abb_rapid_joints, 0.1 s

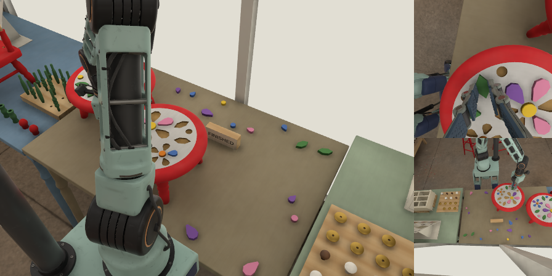R joints -17 22 39 122 -21 42 -52, 282 304 183, 0 0 -100, 86 51 0, 22. Torso joints 323. Base. Camera -148 -296 917, 57 38 -73, 55 -83 -1
MoveAbsJ [-16.9,22.2,38.6,122.1,-20.7,42.0,-51.7], vmax, fine, tool0;
g_MoveTo 22.1;
Set_torso [322.9];
Set_base [0.0,0.0,0.0];

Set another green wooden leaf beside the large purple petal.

MoveAbsJ [-16.8,22.3,38.6,122.0,-20.6,42.1,-51.8], vmax, fine, tool0;
g_MoveTo 37.1;
